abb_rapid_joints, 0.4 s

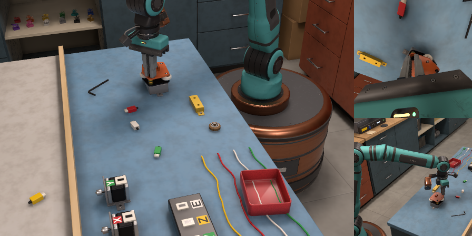R joints 3 9 98 0 73 169, 743 -24 74, 0 0 -100, 14 -99 0, 9. Camera 1588 763 698, -64 -52 -57, -62 78 -2
MoveAbsJ [2.5,8.9,98.1,0.2,72.6,169.4], vmax, fine, tool0;
g_MoveTo 8.9;

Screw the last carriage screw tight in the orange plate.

MoveAbsJ [2.6,8.9,98.1,0.4,72.4,153.0], vmax, fine, tool0;
g_MoveTo 23.9;
